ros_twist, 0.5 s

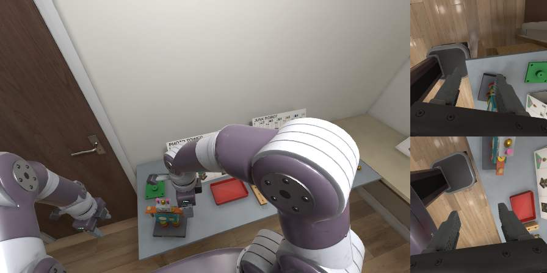R 290 -48 1198, 0 -1 -100, 99 -15 0, 65. L 369 268 1058, -1 -1 -100, 95 -31 0, 55. Base. Head -17 43. Camera 21 -23 1742, 70 -22 -68, -29 -96 0

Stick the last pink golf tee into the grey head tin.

finished: true
